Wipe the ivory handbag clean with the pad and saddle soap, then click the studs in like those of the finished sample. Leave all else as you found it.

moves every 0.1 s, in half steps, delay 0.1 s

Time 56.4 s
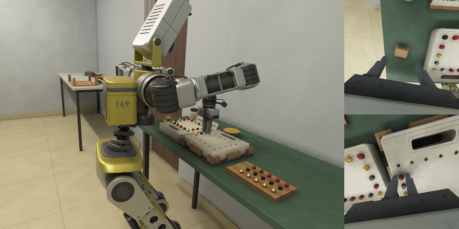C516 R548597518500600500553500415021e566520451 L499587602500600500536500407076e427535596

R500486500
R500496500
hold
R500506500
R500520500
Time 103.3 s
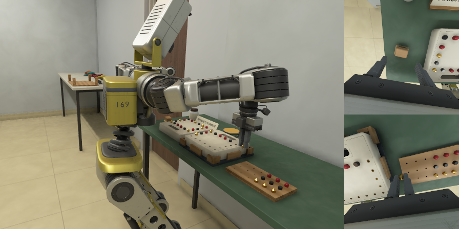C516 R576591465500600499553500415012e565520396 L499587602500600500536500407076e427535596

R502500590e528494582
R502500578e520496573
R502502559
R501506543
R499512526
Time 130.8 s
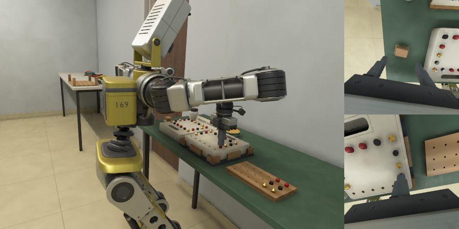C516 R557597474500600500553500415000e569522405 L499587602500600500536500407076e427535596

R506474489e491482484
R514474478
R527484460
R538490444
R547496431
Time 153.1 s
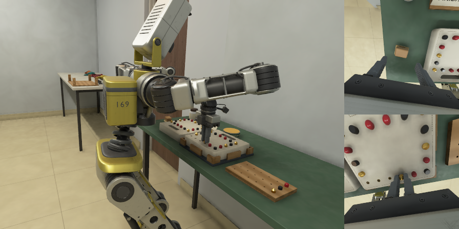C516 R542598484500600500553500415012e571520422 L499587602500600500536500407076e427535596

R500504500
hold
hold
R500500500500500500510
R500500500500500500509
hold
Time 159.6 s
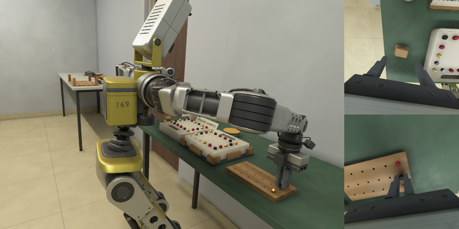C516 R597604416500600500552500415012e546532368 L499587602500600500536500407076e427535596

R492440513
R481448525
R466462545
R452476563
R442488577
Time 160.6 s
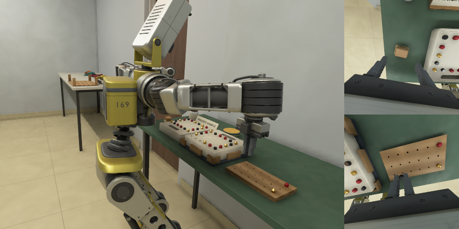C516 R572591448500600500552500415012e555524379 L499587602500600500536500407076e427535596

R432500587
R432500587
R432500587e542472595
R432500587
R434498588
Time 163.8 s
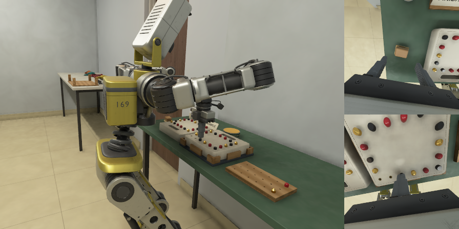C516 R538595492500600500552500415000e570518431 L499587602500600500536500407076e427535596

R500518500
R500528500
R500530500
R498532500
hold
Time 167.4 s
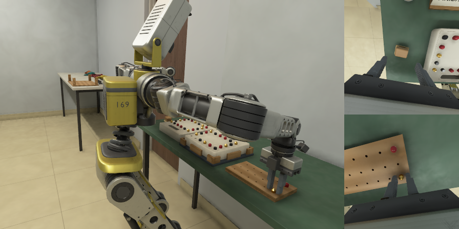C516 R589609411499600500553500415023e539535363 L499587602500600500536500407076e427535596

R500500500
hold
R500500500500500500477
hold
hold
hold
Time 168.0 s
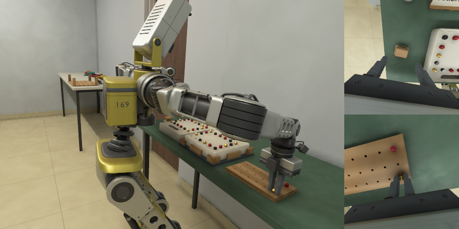C516 R589609411500600500553500415012e539535363 L499587602500600500536500407076e427535596

R500498500
R500490500
R500478500
R500458500
R500442502
R494440513
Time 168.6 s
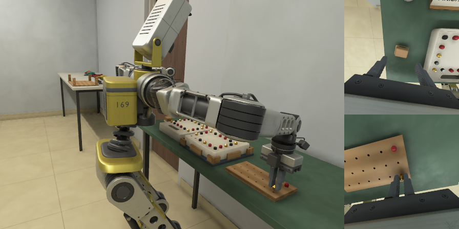C516 R589602411500600500553500415012e538535362 L499587602500600500536500407076e427535596

R483448527
R471462548
R460474564
R450488578
R444496586e536472529
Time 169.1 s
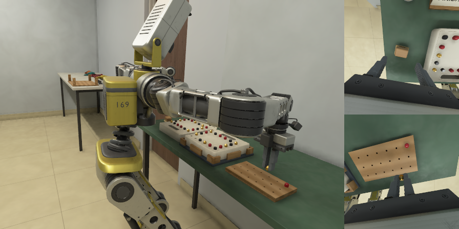C516 R581591425500600499553499415012e541532365 L499587602500600500536500407076e427535596

R442500589e544470538
R443500590e549472545
R443502591e555474556
R443500591e557474567
R441500591e556470575
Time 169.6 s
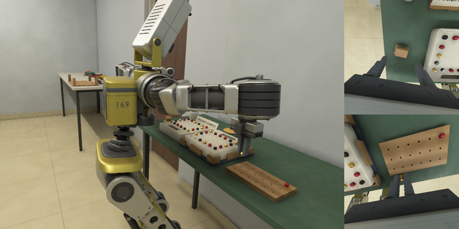C516 R567591446500600499553499415012e555524379 L499587602500600500536500407076e427535596

R442500589e554470587
R443500590e550476596
R443500591e545480603
R443500591e535478610
R443498590
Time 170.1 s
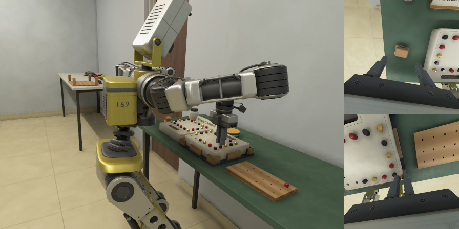C516 R551591470500600499553500415012e568517406 L499587602500600500536500407076e427535596

R443498590
R444500588
R450500578
R458500566
R471504548e494496558
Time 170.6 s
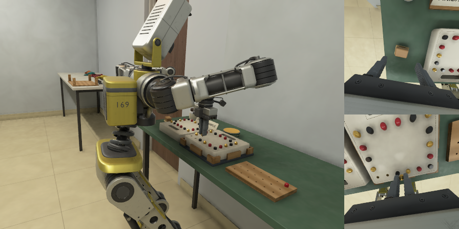C516 R537591492500600499553499415012e569516433 L499587602500600500536500407076e427535596

R482508531
R489516516
R494524509
R497522504
R500518500
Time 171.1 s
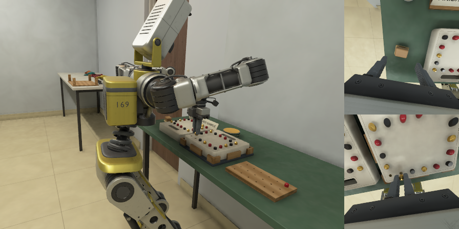C516 R533595499500600500553500415012e569517441 L499587602500600500536500407076e427535596

R500512498
R500510500
R500508500
R500508500
hold
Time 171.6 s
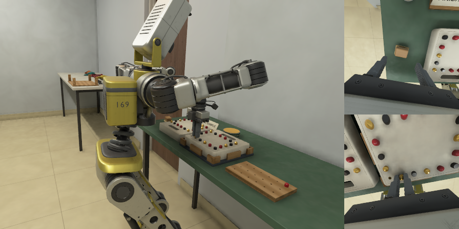C516 R533598499500600500553500415012e569519441 L499587602500600500536500407076e427535596

R500502500
hold
hold
R500500500500500500510
R500500500500500500509
hold
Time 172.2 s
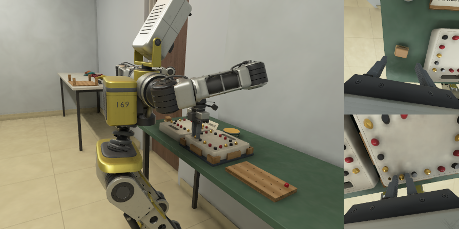C516 R533599499500600500553500415021e569519441 L499587602500600500536500407076e427535596

hold
R502492500
R502476500
R500472500500500500479
R498484500
hold
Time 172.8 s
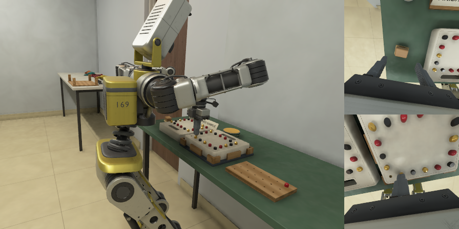C516 R533594499500600500553500415000e569517440 L499587602500600500536500407076e427535596

hold
R500506500
R500518500
R500528500
R500530500
R500532500
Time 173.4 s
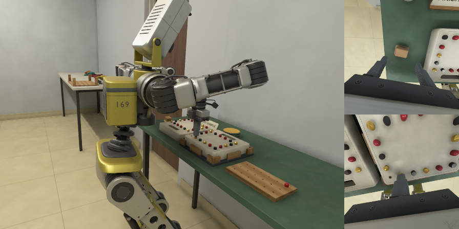C516 R533596499500600500553500415000e569518441 L499586602500600500536500407076e427535596

hold
hold
hold
hold
R500506500
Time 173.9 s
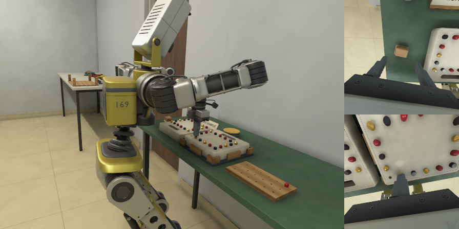C516 R533596499500600500553500415000e569518441 L498587602500600500536500407076e427535596

R502484498500500502523
R510474490e500482476
R521474475e501480462
R538484458
R553492442
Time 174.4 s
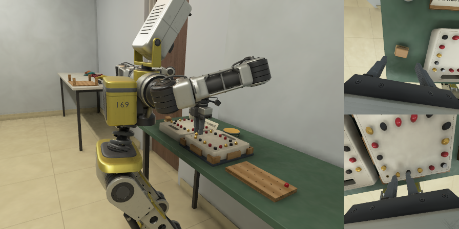C516 R537592494499600500553500415023e570516432 L499587602500600500536500407076e427535596

R564496428
R571500423
R573500422e486506394
R573500420
R573500420
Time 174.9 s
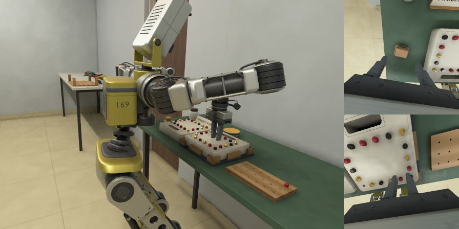C516 R556591474499600500553501415023e567518405 L499587602500600500536500407076e427535596

R574502418
R574502418
R575500420e464514429
R575500420e464512439
R573500422e467516447
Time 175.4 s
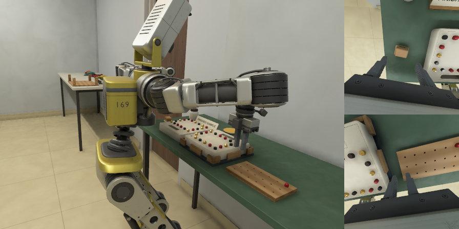C516 R576591452499600501553501415023e558523383 L499587602500600500536500407076e427535596

R573502420e469516456
R573502420
R573500420
R571502421
R565508430
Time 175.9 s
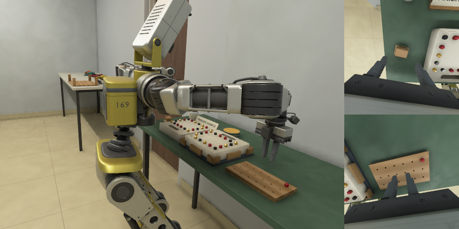C516 R595592431499600500553501415023e552527374 L499587602500600500536500407076e427535596

R555518441
R538534456
R525548472
R512554488e509508508
R505552497e509508508
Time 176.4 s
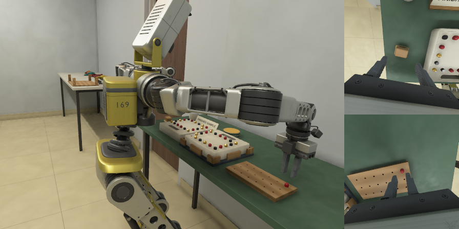C516 R604601421499600500553501415023e552530374 L499587602500600500536500407076e427535596

R500544500e504508503
R500536500e505508505
R500520502
hold
hold
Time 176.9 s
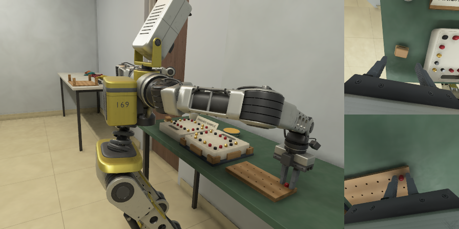C516 R605609421499600500553500415023e553532375 L499587602500600500536500407076e427535596

hold
R500500500500500500477
hold
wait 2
R500494500
R500486500
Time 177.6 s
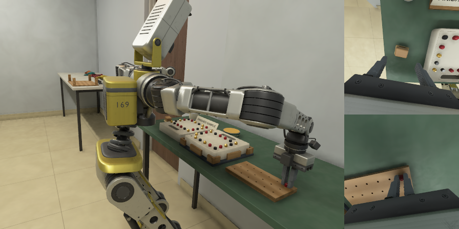C516 R604609421499600500553500415011e553532375 L499587602500600500536500407076e427535596

R500468500
R500448500
R495438505
R487444516
R472456532
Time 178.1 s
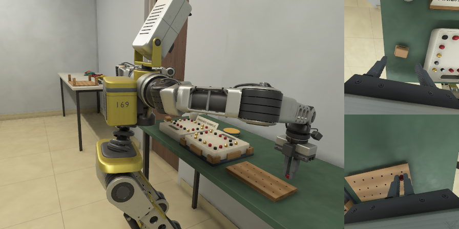C516 R604597422500600500553500415011e551529373 L499587602500600500536500407076e427535596

R457468549
R444482563e506484509
R436492572
R431498577
R431500581
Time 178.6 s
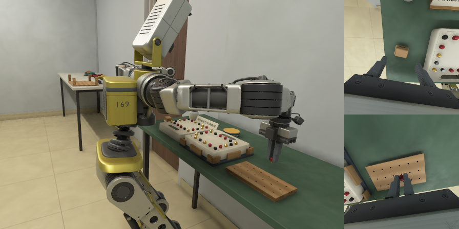C516 R590591437500600500553500415011e554526377 L499587602500600500536500407076e427535596

R431500581
R429502579e530480546
R429500579e531476552
R431498579e534478563
R431500579e534482571
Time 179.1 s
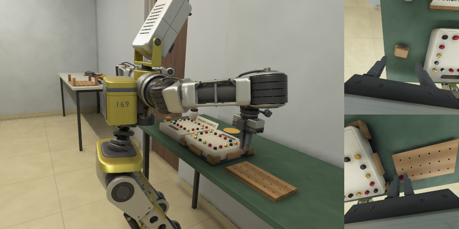C516 R572591458500600500553500415011e562521390 L499587602500600500536500407076e427535596

R429500579e533482579
R429500579
R429500579
R431500579
R431500579e510484603
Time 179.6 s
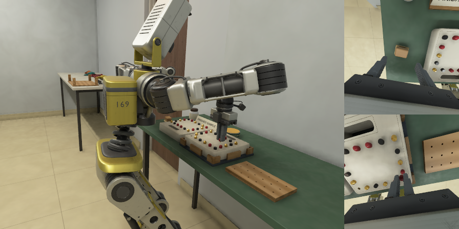C516 R553591479500600500553500415011e569517414 L499587602500600500536500407076e427535596

R431500579e503486606
R431498579
R434500574
R444500563
R457502549
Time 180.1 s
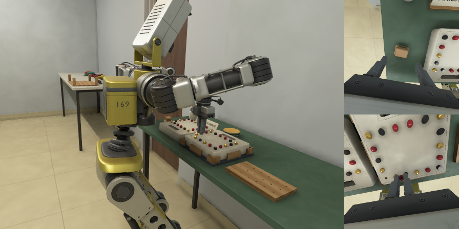C516 R535591499500600500553500415011e568515441 L499587602500600500536500407076e427535596

R469506535
R482512521
R490520510
R497522506
R500520502
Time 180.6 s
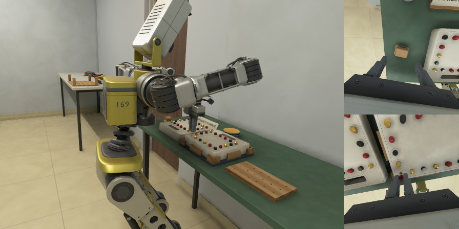C516 R528595506499600500553500415011e567517449 L499587602500600500536500407076e427535596

R500514500
R500510500
R500508500
R500510500
R500508498
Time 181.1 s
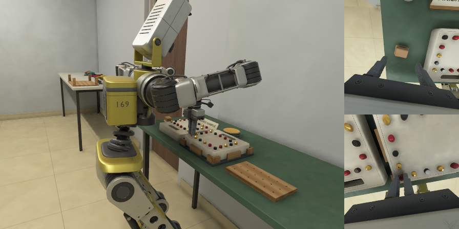C516 R528598506499600500553500415011e567519449 L499587602500600500536500407076e427535596

hold
hold
R500500500
hold
R500500500500500500510
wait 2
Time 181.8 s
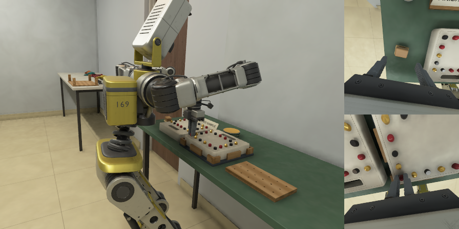C516 R528599506499600500553500415021e567519449 L499587602500600500536500407076e427535596

hold
R500492500
R500476500e494480497
R500472500500500500479
hold
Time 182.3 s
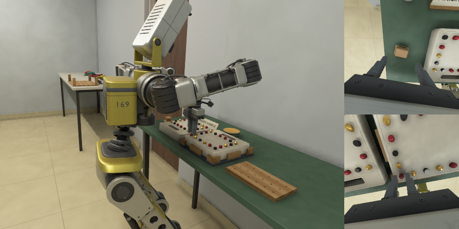C516 R528595506499600500553500415004e566517449 L499587602500600500536500407076e427535596

hold
hold
R500506500
R500518500
R500528500
R500530500
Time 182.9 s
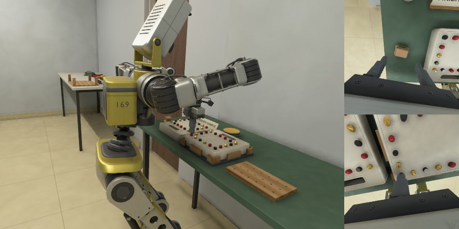C516 R528596506499600500553501415000e567517449 L499587602500600500536500407076e427535596

R500532498
R500532498
hold
hold
R500508498
R500484498498500500540
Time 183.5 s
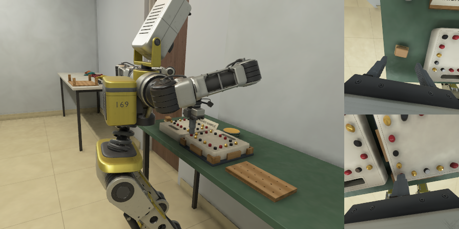C516 R528597506500600501553501415000e567518449 L499587602500600500536500407076e427535596

R502468498500500500540
R505458493500500500540
R523456472500500500529
R541458450
R555468433
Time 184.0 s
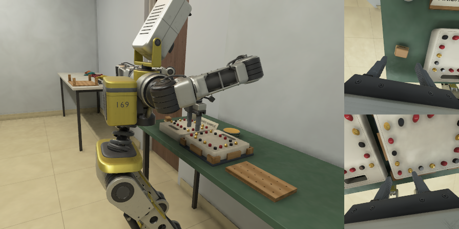C516 R532588502500600500553500415060e568513439 L499587602500600500536500407076e427535596

R562478424e508492396
R567484419e501498389
R567486419e493502389
R567486419
R567484419
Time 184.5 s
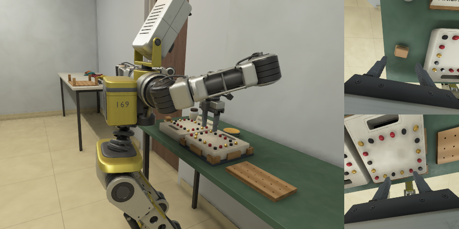C516 R549582482499600501553501415060e568513410 L499587602500600500536500407076e427535596

R567486419
R565486420
R564486424
R559486429e467512435
R544490445
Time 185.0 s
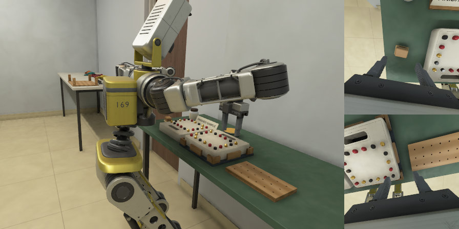C516 R566578461499600501553501415060e560519387 L499587602500600500536500407076e427535596

R529494464
R515498482
hold
hold
hold
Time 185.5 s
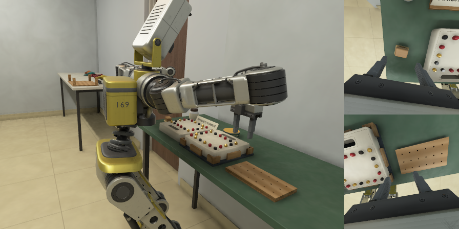C516 R572577454500600500553500415060e557520383 L499587602500600500536500407076e427535596

hold
hold
hold
hold
hold
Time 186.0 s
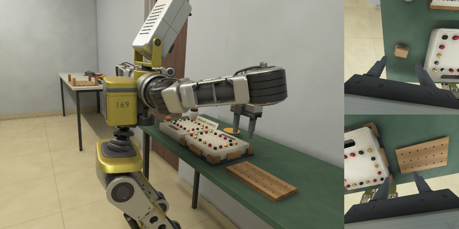C516 R572577454500600500553500415060e557520383 L499587602500600500536500407076e427535596

hold
hold
hold
hold
hold
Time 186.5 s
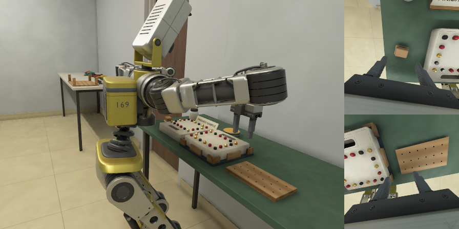C516 R572577454500600500553500415060e557520383 L499587602500600500536500407076e427535596

done
